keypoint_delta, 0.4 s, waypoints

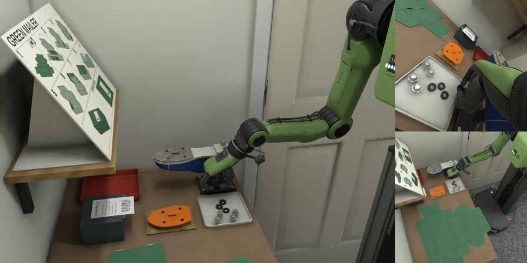R 58 671 891, -2 99 11, -99 0 -17, 8, tips 18 31 107, 18 62 108, 7 45 63, -10 43 55. Base. Camera 1494, 0 46 89, 100 0 0

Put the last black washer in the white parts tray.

R501518501492499498508499500t500503498i501495498m500499501r500500500 B500500500
